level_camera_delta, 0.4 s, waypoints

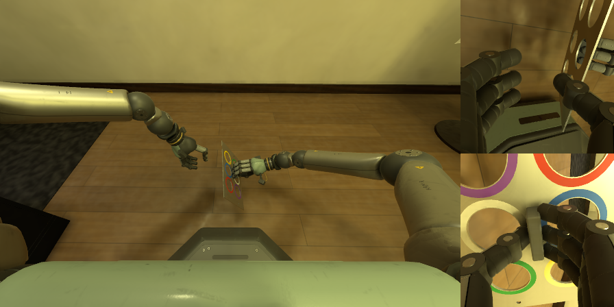R 28 643 387, -92 39 -5, -39 -92 -1, 5, tips 0 -14 144, 23 9 146, 0 9 146, -23 10 146. L -131 534 382, 38 92 4, 92 -38 13, 31, tips 0 25 145, 23 -24 147, 0 -23 146, -23 -24 147. Base. Head 0 52. Camera 809, 0 79 62, 100 0 0

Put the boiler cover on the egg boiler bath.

R542479499504472479495t500531481i500482491m500483492r500481491 L442490490497469512501t500500500i500500500m500500499r500499500 B500500500 E500500
